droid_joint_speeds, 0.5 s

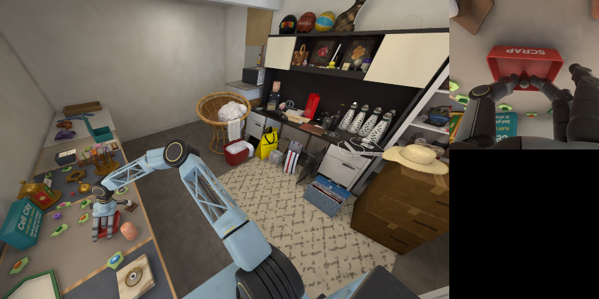R joints -4 71 53 76 -49 44 -113, 758 522 51, 4 34 -94, -99 13 1, 18, tips 0 -21 176, 30 96 176, 0 20 178, -30 96 176. Torso joints 525. Base. Camera 16 160 893, 70 -41 -58, -50 -87 0

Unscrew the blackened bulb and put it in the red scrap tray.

[0.01, 0.02, 0.03, -0.03, 0.00, 0.04, -0.10, 0.86, 0.000, -0.032, 0.011, 0.000, 0.000, 0.000, 0.000, 0.047, 0.019, 0.000, 0.000, 0.000, 0.000, 0.000, 0.000, 0.000]
